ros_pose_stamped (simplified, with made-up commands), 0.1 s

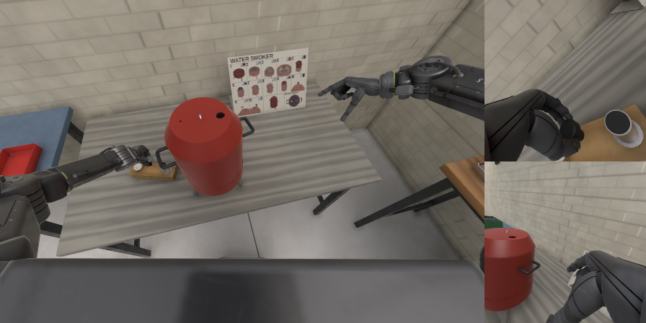R 544 -257 422, -17 55 -82, 80 57 21, 59, tips 13 -9 104, 13 88 104, 5 36 62, -8 34 55, -18 32 50. L 551 409 104, 0 0 -100, -97 -24 0, 25, tips 13 -19 104, 20 -57 105, 5 -57 105, -9 -35 47, -18 -35 43. Base. Head 0 59. Camera 122 0 816, 51 0 -86, 0 -100 0
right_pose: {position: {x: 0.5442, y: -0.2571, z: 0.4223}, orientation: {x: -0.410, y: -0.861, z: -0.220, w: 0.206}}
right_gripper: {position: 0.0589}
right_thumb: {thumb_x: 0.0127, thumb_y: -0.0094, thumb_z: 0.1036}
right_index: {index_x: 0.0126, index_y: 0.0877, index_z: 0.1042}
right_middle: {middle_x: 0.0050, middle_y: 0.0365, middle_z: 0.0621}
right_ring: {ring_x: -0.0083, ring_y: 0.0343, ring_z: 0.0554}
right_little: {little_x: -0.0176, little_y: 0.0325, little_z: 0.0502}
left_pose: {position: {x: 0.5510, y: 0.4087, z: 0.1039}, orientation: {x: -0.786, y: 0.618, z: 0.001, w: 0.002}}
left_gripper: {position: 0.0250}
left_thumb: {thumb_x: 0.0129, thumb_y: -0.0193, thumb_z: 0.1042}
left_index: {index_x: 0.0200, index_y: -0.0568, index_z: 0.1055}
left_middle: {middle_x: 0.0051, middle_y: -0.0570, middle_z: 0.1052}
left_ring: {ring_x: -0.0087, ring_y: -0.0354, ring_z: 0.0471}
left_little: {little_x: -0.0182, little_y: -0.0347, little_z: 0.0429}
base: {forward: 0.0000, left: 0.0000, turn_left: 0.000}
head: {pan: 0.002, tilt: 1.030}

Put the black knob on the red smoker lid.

right_pose: {position: {x: 0.5442, y: -0.2572, z: 0.4223}, orientation: {x: -0.410, y: -0.861, z: -0.220, w: 0.206}}
right_thumb: {thumb_x: 0.0128, thumb_y: -0.0092, thumb_z: 0.1037}
right_index: {index_x: 0.0125, index_y: 0.0878, index_z: 0.1046}
right_middle: {middle_x: 0.0050, middle_y: 0.0365, middle_z: 0.0622}
right_ring: {ring_x: -0.0084, ring_y: 0.0344, ring_z: 0.0554}
right_little: {little_x: -0.0174, little_y: 0.0325, little_z: 0.0502}
left_pose: {position: {x: 0.5788, y: 0.4088, z: 0.1591}, orientation: {x: -0.788, y: 0.616, z: -0.001, w: 0.000}}
left_gripper: {position: 0.0098}
left_thumb: {thumb_x: 0.0138, thumb_y: -0.0286, thumb_z: 0.1022}
left_index: {index_x: 0.0192, index_y: -0.0517, index_z: 0.1044}
left_middle: {middle_x: 0.0050, middle_y: -0.0518, middle_z: 0.1034}
left_ring: {ring_x: -0.0089, ring_y: -0.0356, ring_z: 0.0468}
left_little: {little_x: -0.0177, little_y: -0.0340, little_z: 0.0435}
base: {forward: 0.0001, left: -0.0002, turn_left: 0.000}
head: {pan: -0.001, tilt: 1.031}
